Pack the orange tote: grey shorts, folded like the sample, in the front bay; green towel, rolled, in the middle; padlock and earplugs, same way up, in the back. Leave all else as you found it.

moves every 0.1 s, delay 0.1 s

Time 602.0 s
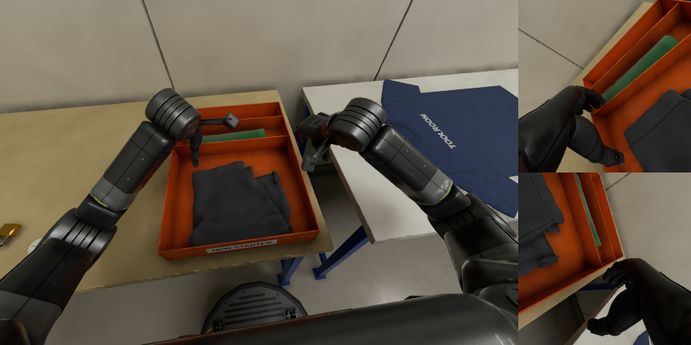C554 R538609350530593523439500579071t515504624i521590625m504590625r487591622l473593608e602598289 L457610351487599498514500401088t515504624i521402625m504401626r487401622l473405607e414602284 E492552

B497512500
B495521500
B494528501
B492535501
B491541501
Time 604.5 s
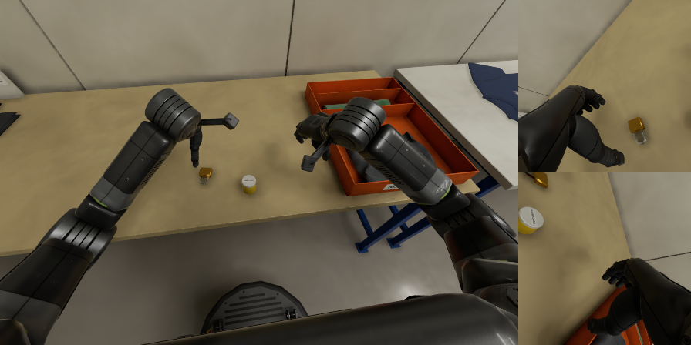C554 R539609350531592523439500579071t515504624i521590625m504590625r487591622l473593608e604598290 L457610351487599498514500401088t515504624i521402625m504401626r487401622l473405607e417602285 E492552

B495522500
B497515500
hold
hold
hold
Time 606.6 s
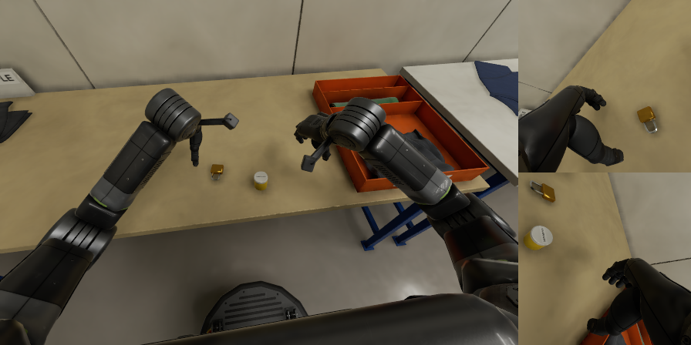C554 R538609350530592523439500579071t515504624i521590625m504590625r487591622l473593608e601598289 L457610351487599498514500401081t515501624i521406625m504405626r483366607l468398604e414602284 E492552

Lr499493494
Lr500495495l499496497
hold
L501501499500501500500r500498498l499497498
L503504500501503500500l499497498
L506508502501505500500
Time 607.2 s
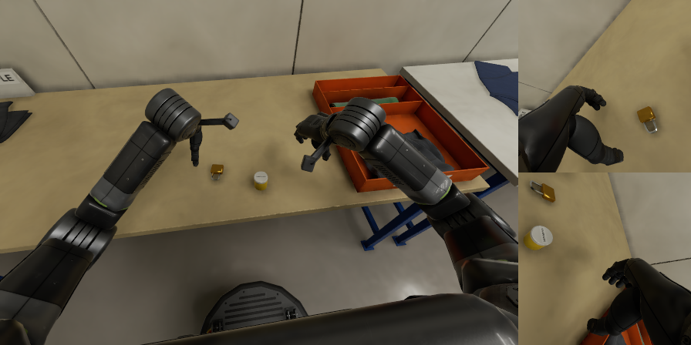C554 R538609350530592523439500579071t515504624i521590625m504590625r487591622l473593608e601598289 L457610351487599498513500401081t515501624i521406625m504405626r483356598l468396603e414602284 E492552

L509512503501508500500
L511516504501509500500l499497498
L511519504502509500500
L510521503502508500500l499497498
L509523503501506500500l499497498
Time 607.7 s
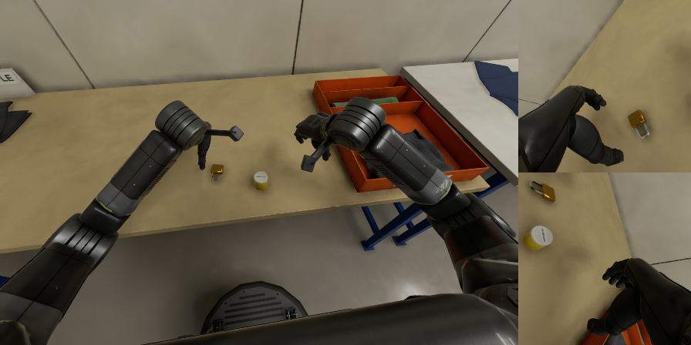C554 R538609350530592523439500579071t515504624i521590625m504590625r487591622l473593608e601598289 L461618353486599501500501400081t515502624i521406625m504405626r483355597l468396602e414604281 E492552

L507523502501503500500l499497498
L505524502l499497498
L503523501l499497498
L502522500l499497498
L501518500l499497498
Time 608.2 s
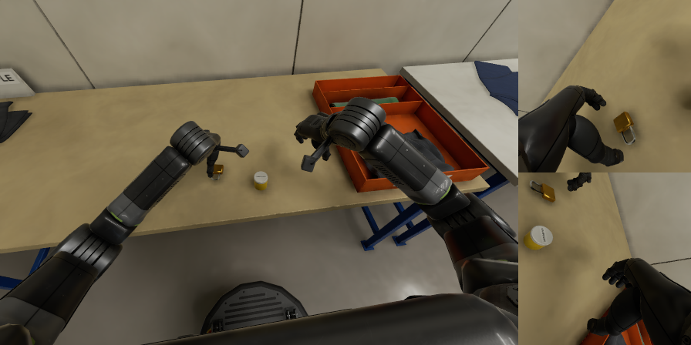C554 R538609350530592523439500579071t515504624i521590625m504590625r487591622l473593608e601598289 L465630354486599503495503400081t515502624i521406625m504405626r483355597l467394601e415609278 E492552

L501513500l499497498
L500508499500500500500l499497498
Ll499497498
L499500499l499497498
Ll499497498
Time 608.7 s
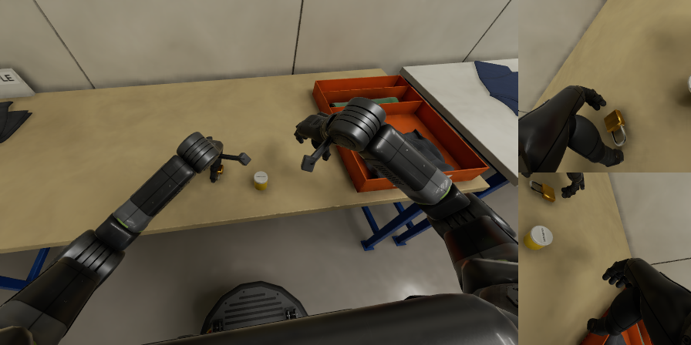C554 R538609350530592523439500579071t515504624i521590625m504590625r487591622l473593608e601598289 L466636355486599503495503400081t515502624i521406625m504405626r483355597l466390599e416611276 E492552

Ll499497497
Ll499497497
L499500499l499497497
L500502499l499496496
L500505499l499495496
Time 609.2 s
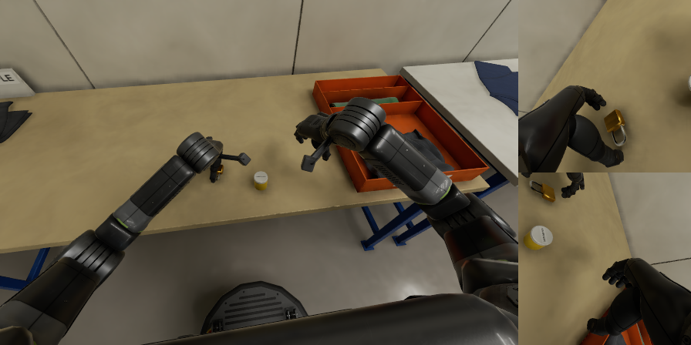C554 R538609350530592523439500579071t515504624i521590625m504590625r487591622l473593608e601598289 L465637355486599503495503400081t515502624i521406625m504405626r483355597l465386595e416611276 E492552

L500506499t500499500l499495495
L500507499l498496495
L500508499
L500508499t500499500l498497496
L500507499l499497497
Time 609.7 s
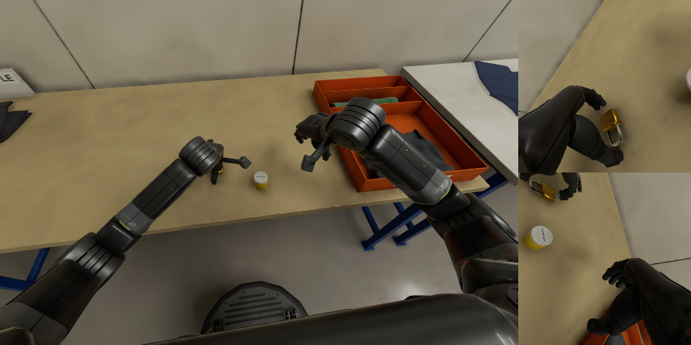C554 R538609350530592523439500579071t515504624i521590625m504590625r487591622l473593608e601598289 L466640355486599503495503400081t515501624i521406625m504405626r483355597l462379588e416612275 E492552

L500505499
L499503499t500501500
L499501499
hold
Lt500502500
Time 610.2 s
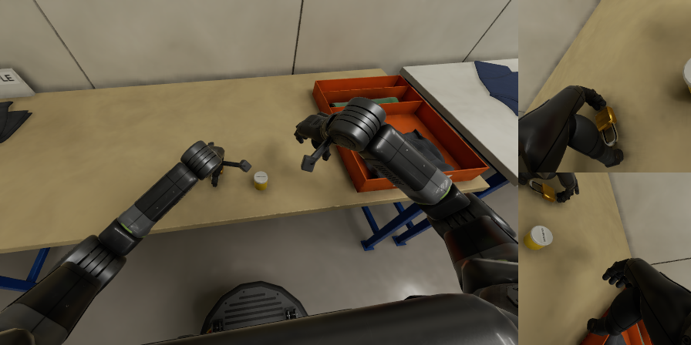C554 R538609350530592523439500579071t515504624i521590625m504590625r487591622l473593608e601598289 L466643355486599503495503400081t515501624i521406625m504405626r483355597l461376585e416613274 E492552

hold
Lt500502500
Lt500502500i500511501m500511500
Lt501493502i501511501m500510500
Li501511501m500510500
Lt501494502i500511500m500508500
Li500511500m500508500
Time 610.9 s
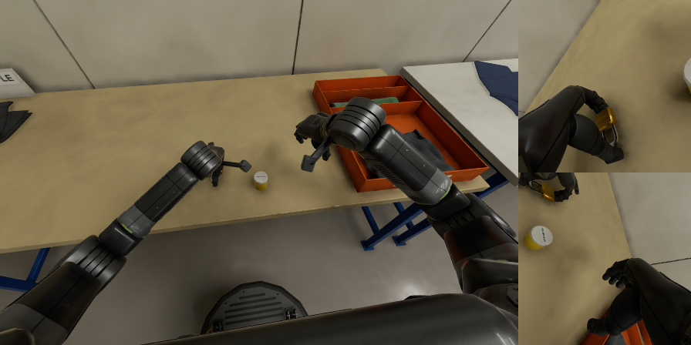C554 R538609350530592523439500579071t515504624i521590625m504590625r487591622l473593608e601598289 L466643355486599503495503400067t516498626i522417626m504416626r483355597l461376585e416613274 E492552

Lt500504499i499511499m500508500
Lt499508498i499511498m500508499
Lt500507498i499511498m499508499
Lt501499500i500510498m500507499
Lt501497500m500502500
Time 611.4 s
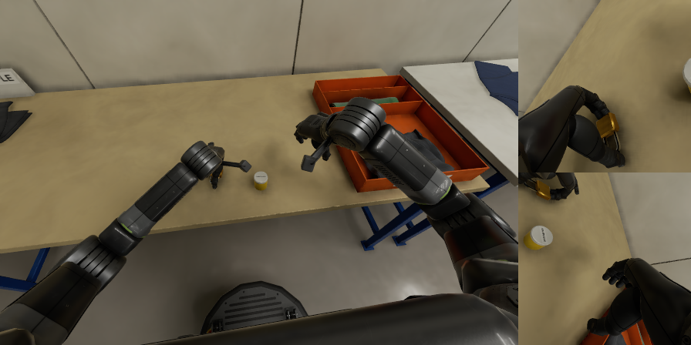C554 R538609350530592523439500579071t515504624i521590625m504590625r487591622l473593608e601598289 L466643355486599503495503400064t515508624i521430625m504428625r483355597l461376585e416613274 E492552

Lt501496501i500503499m500499501
Li500499500m500497501
hold
hold
Li500496501m500500499
Li500495501
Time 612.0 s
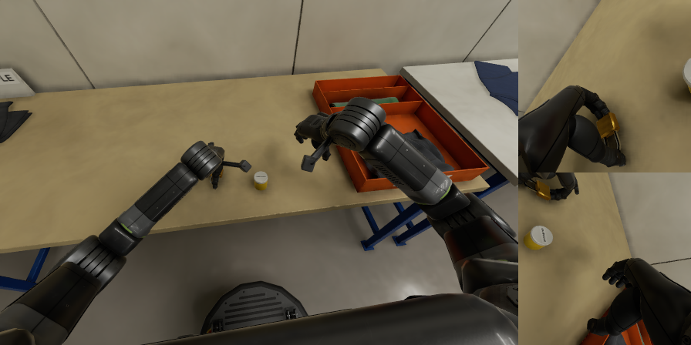C554 R538609350530592523439500579071t515504624i521590625m504590625r487591622l473593608e601598289 L466643355486599503495503400064t517506624i521429625m504427626r483355597l461376585e416613274 E492552

Li500495500
Lt501499500i500499500m500501500
Lt501493500i500505499m500506500
Lt502484500i501505501m500505501
Lt501485501i501505501
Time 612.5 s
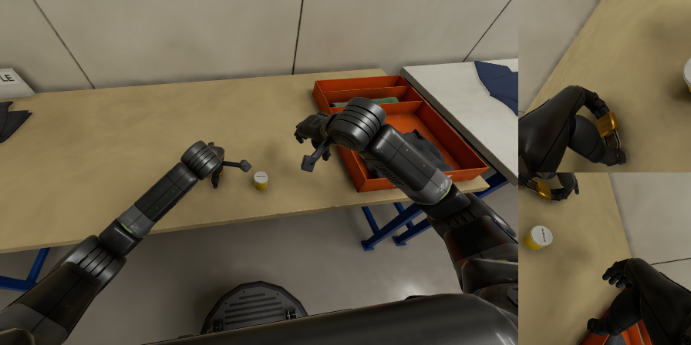C554 R538609350530592523439500579071t515504624i521590625m504590625r487591622l473593608e601598289 L466643355486599503495503400062t518504624i521427626m504427626r483355597l461376585e416613274 E492552

Li502505501m500505500
Lt498489501i503505501m500507499
hold
Lt497489500
Li500505500
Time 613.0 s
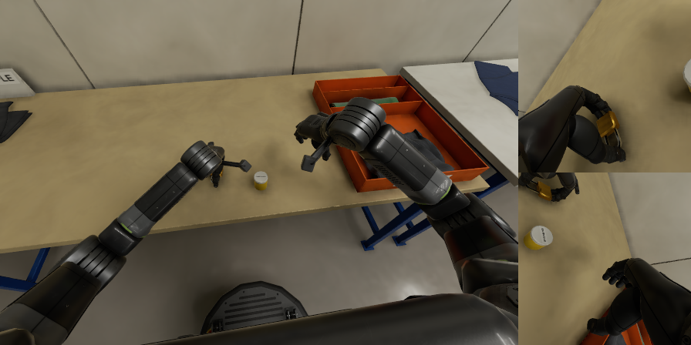C554 R538609350530592523439500579071t515504624i521590625m504590625r487591622l473593608e601598289 L466643355486599504495503400061t519502624i525426628m504427627r483355597l461376585e416613274 E492552

hold
hold
L499495499
L500489499
L500481500e497492507
L500474500e496490509
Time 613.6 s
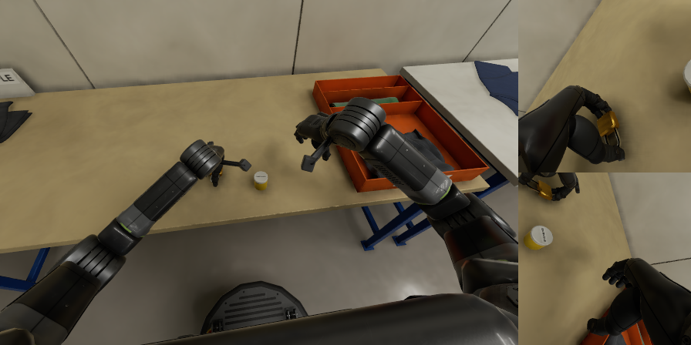C554 R538609350530592523439500579071t515504624i521590625m504590625r487591622l473593608e601598289 L466641354486599503495502400060t518500624i525425629m503425628r483355597l461376585e416612274 E492552

L496470499
L493469499
L489470499
L486470500
L483473499
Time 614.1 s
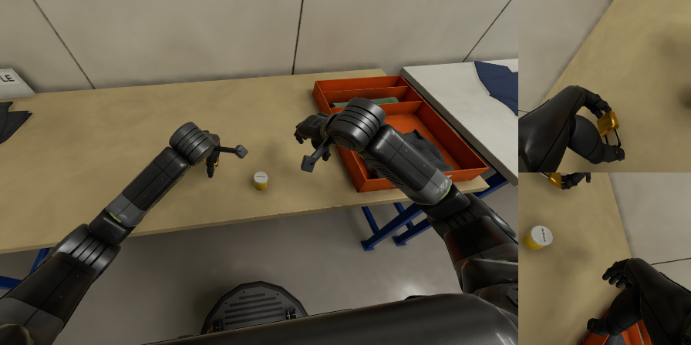C554 R538609350530592523439500579071t515504624i521590625m504590625r487591622l473593608e601598289 L463628355486599503495503400060t518500624i525425629m503425628r483355597l461376585e414608278 E492552

L480474499500501500500
L477477499500504500500
L475479500500507500500
L475482500500511500500
L476485499500515500500
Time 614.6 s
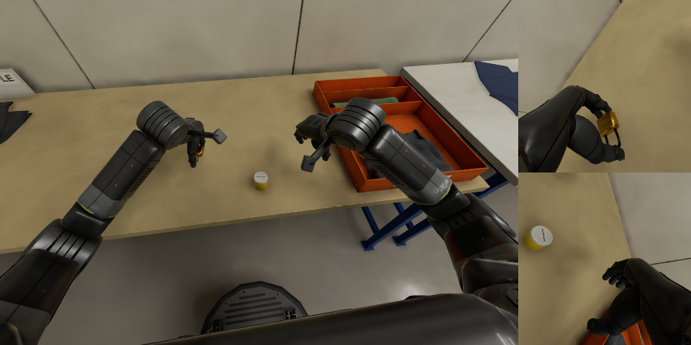C554 R538609350530592523439500579071t515504624i521590625m504590625r487591622l473593608e601598289 L453616355486599504490503401060t518500624i525425629m503425628r483355597l461376585e406603279 E492552

L477489499500516500500
L480491499500514500500
L485494499500511500500
L489495499500508499500
L494497499500505499500
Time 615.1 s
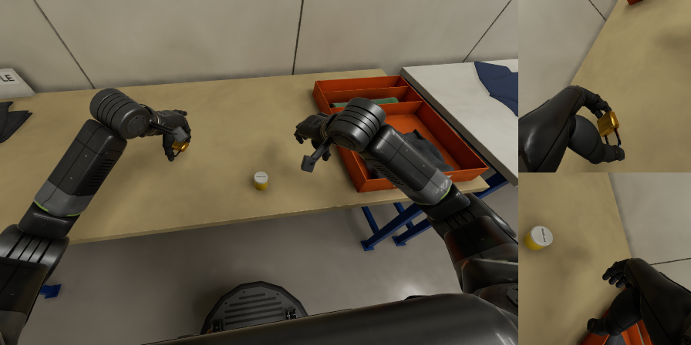C554 R538609350530592523439500579071t515504624i521590625m504590625r487591622l473593608e602598289 L443611355487599507466502406060t518500624i525425629m503425628r483355597l461376585e397598275 E492552

hold
hold
hold
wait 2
L500500498
hold
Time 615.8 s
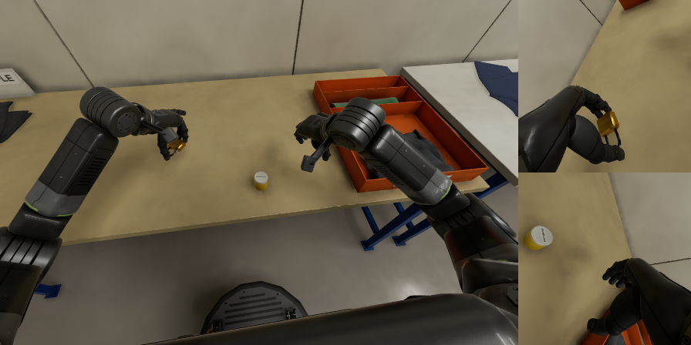C554 R538609350530592523439500579071t515504624i521590625m504590625r487591622l473593608e602598289 L441611355489599507462503408060t518500624i525425629m503425628r483355597l461376585e395597274 E492552

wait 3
Rt500498500i500502500m500501500r500498500
Rt500493501i501507501m501505501r501483496l500492502
Rt500488500i502509501m502510501r501459480l504467500
Rt500487499i502509500m502513500r503452455l507448479
Rt500491498i502509498m502511499r503468451l505455456
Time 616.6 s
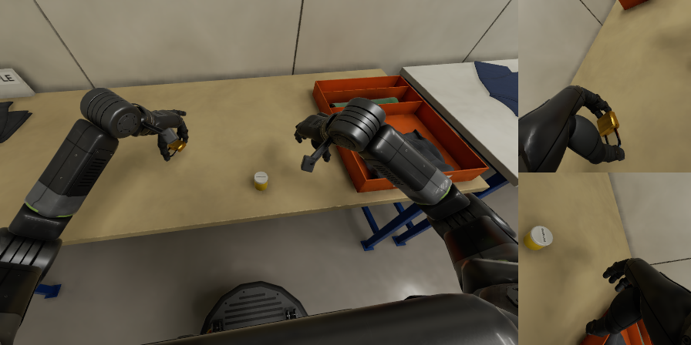C554 R538609350530592523439500579084t515497625i522597626m505595626r487572617l474582610e602598289 L441611355489599507462503408060t518500624i525425629m503425628r483355597l461376585e395598273 E492552

Rr502488468l502480455
Rr500499489l500498472
Rr500500498l500503491
Rr500501496l501501496
hold
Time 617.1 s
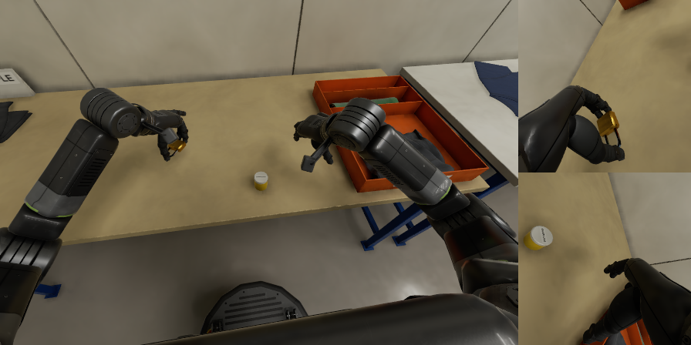C554 R538609350530592523439500579096t515488623i524606624m506606625r490539570l478539562e602598289 L441611355489599507462503408060t518500624i525425629m503425628r483355597l461376585e395598273 E492552

Rr500500498
R498499498t500510501i500490501m500494500r500500499
R493499497t500516501i500485501m500489500
R487499496t500516501i500485501m500488500
R482500495t500506500i500494500m500488500
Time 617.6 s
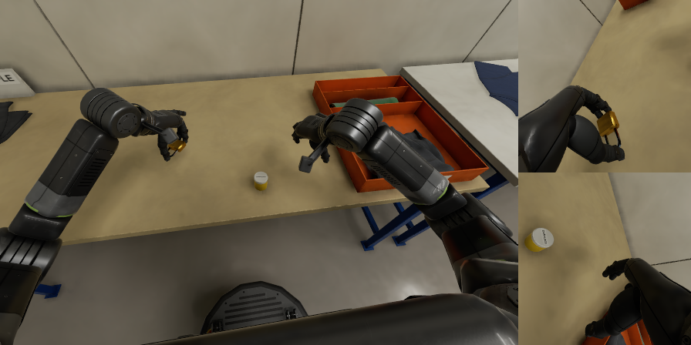C554 R537609350530592523439500579082t515500624i524594625m506598625r490540566l479540560e601599290 L441611355489599507462503408060t518500624i525425629m503425628r483355597l461376585e395598273 E492552

R478502493t500504500i500495500m500495500
R475503492m500495500
R474504492500500501500t500506500i500498500m500499500
R474506493t500509500i500497500m500497500r500500498l500500498
R475507493t500500501i500499500r500500499l500499500
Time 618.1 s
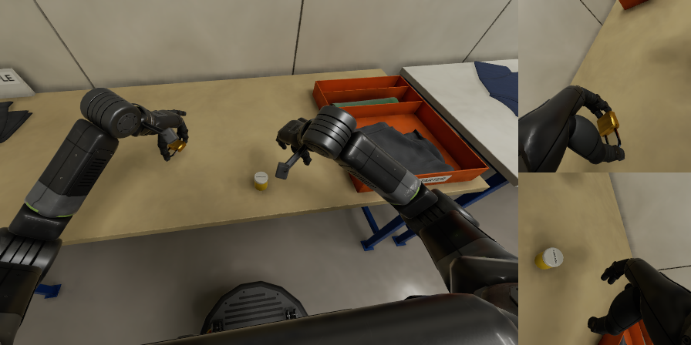C554 R525611347530593523439500579066t515507624i524588625m506589625r490540566l479540560e592602294 L441611355489599507462503408060t518500624i525425629m503425628r483355597l461376585e395598273 E492552

R475508494t500497500
R475509494i500501500r500500501
R476510494
R477512494
R478514495
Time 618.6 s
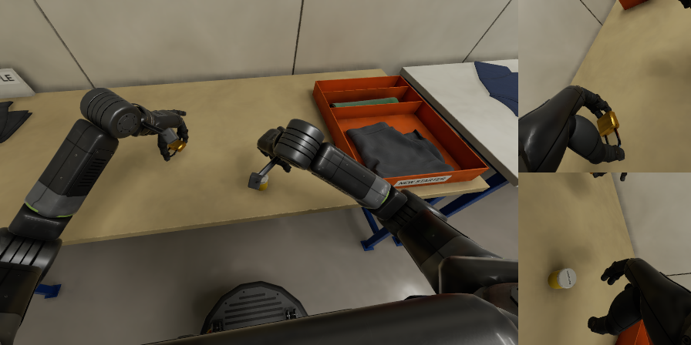C554 R512616344530593523439500579066t515506624i524587625m506588625r490540566l479539560e581606296 L441611355489599507462503408060t518500624i525425629m503425628r483355597l461376585e395598273 E492552

R480515496
R483516496
R486514497
R490511498
R494506498
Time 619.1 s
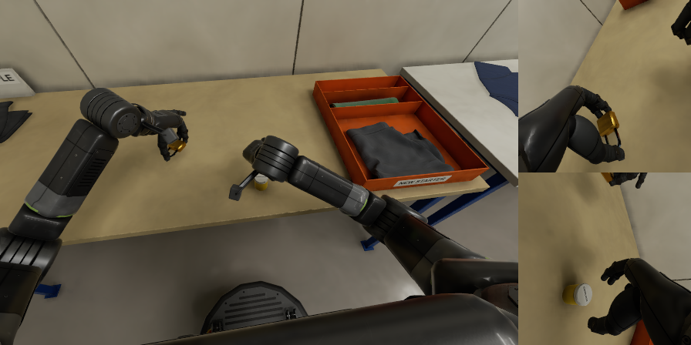C554 R503624343530593523439500579066t515506624i524587625m506588625r490540566l479539560e574610295 L441611355489599507462503408060t518500624i525425629m503425628r483355597l461376585e395598273 E492552

R498503498
hold
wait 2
R501501499t500505500i500495500m500495500
R501504499
R501508499t500502500i500499500m500499500
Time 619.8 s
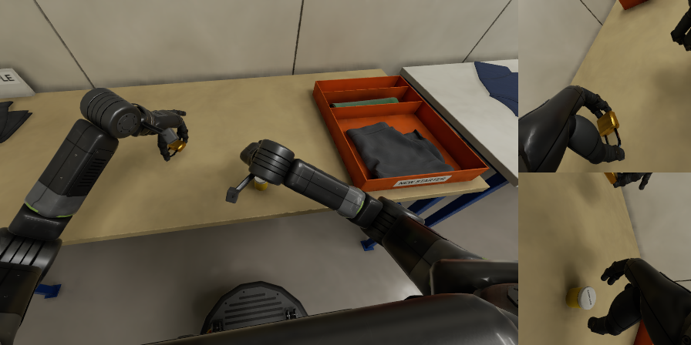C554 R502626343530593523439500579065t515507624i524586625m506587625r490540566l479539560e573611295 L441611355489599507462503408060t518500624i525425629m503425628r483355597l461376585e395598273 E492552

R500510500t500508500i500496500m500497500r500500499l500501499
R500511500t500501500i500499500m500499500r500501500l500501500
R500512499t500506500i500496500m500496500r500500499l500500499
R501512499t500498500i500501500m500499500r500500501l500500501
R501511499
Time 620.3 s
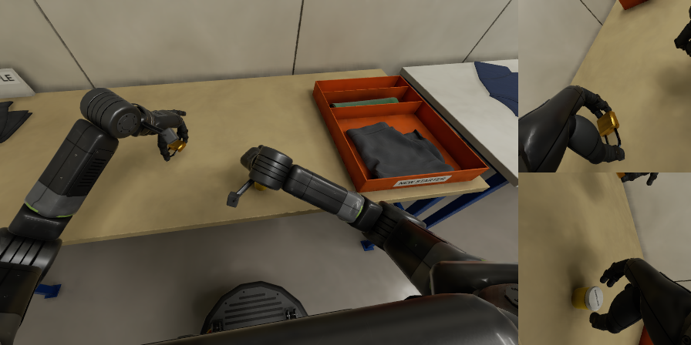C554 R502631343530593523439500579054t515513624i524581625m506582625r490540566l479539559e574613293 L441611355489599507462503408060t518500624i525425629m503425628r483355597l461376585e395598273 E492552

R500508499m500501500
R500506499
hold
R501501499
hold
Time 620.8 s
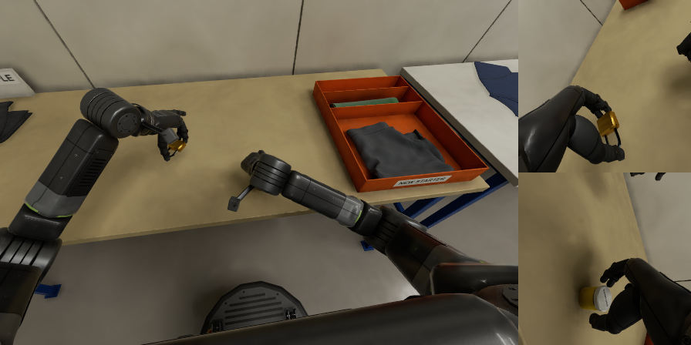C554 R502636343530593523439500579055t515512624i524582625m506582625r490540567l478539560e574614291 L441611355489599507462503408060t518500624i525425629m503425628r483355597l461376585e395598273 E492552

R501499499 L501498499500500501500
hold
hold
Rt500506500i500494500m500494500
Rt500512500i500489500m500489500
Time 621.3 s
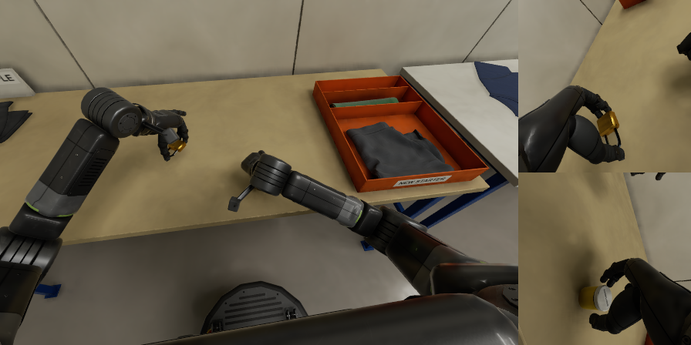C554 R502636343530593523439500579055t515512624i524582625m506582625r490540567l478539560e574614291 L441611355488599507462502408060t518500624i525425629m503425628r483355597l461376585e395598274 E492552

Rt500512500i500488500m500488500
Rt500510500i500490500m500490500
Rt500502499i500501500m500499499r500500499l500500499
Rt501507498i499500499m500498498r500500497l500500497
Rt501511498i499499499m500497498l501500497
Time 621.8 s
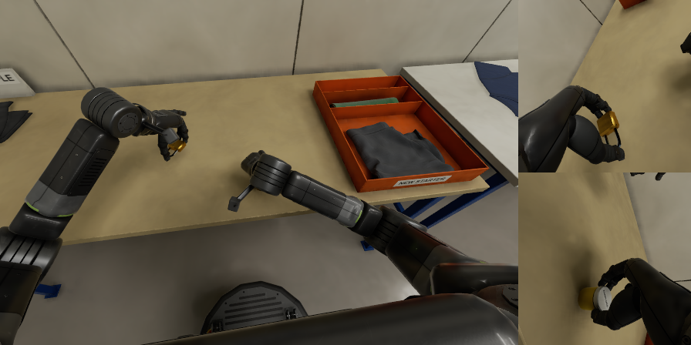C554 R502636343530593523439500579038t515519625i524571626m506573626r490540566l478539560e574614291 L441611355488599507462502408060t518500624i525425629m503425628r483355597l461376585e395597274 E492552

Rt501510498r500500497
Rt500510498i500495499m500493498r500500497l501501497
Ri500494499r500500497
Rt500508499i500495500m500493499r500500497
Rt500507499i500497500m500495499r500500497l500500498
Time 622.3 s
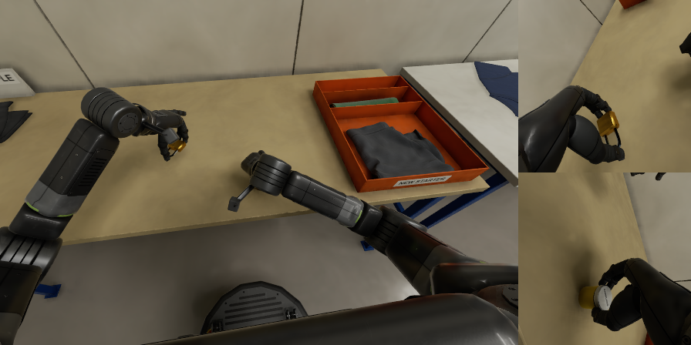C554 R502636343530593523439500579037t516521624i524572625m506574625r490540562l479540555e574614291 L441611355488599507462502408060t518500624i525425629m503425628r483355597l461376585e395598274 E492552

Rl500500498
Rr500501497l500500498
Rl500501498
hold
Rr499501499
hold
hold
Rr500502499
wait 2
R500493499
